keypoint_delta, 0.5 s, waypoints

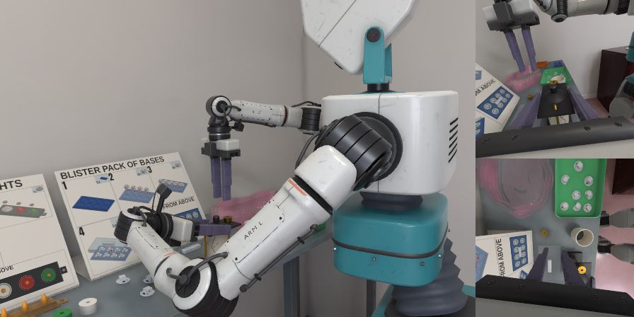R -58 280 1164, -1 100 0, 63 1 -78, 34. L -73 332 1025, 65 26 72, 74 0 -67, 72. Base. Camera 439, -1 15 99, 100 4 0

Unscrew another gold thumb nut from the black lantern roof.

R506500455557501508448501492 L500500500493500507507500494 B500500500
